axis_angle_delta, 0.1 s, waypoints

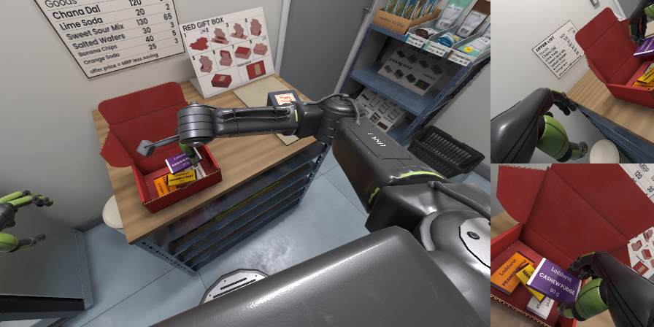R 484 5 979, 1 0 -100, 98 18 1, 50, tips 18 16 126, 27 80 126, 2 81 125, -13 91 121, -27 91 108. L 382 346 1016, 41 -10 -91, -88 23 -42, 57, tips 15 -11 125, 23 -83 126, 6 -83 125, -10 -40 66, -21 -39 59. Base. Head -20 54. Camera 91 -22 1434, 55 -20 -81, -34 -94 0

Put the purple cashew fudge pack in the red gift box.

right position: 1.3 3.8 -5.0; rotation: 0.11 -0.22 0.97 1.9; gripper: 3.5; thumb: 0.1 2.0 -0.3; index: -0.1 -0.9 -0.1; middle: 0.1 -0.9 -0.2; ring: 0.0 0.0 0.0; little: 0.0 0.2 0.0
left position: 0.0 0.0 0.0; rotation: -0.85 -0.40 0.33 0.4; gripper: 5.7; thumb: 0.0 -0.1 0.0; index: 0.0 0.0 0.0; middle: 0.0 0.0 0.0; ring: 0.0 -0.1 0.0; little: 0.0 0.0 -0.1
base: 0.0 0.0 0.0
head: 0.4 0.0
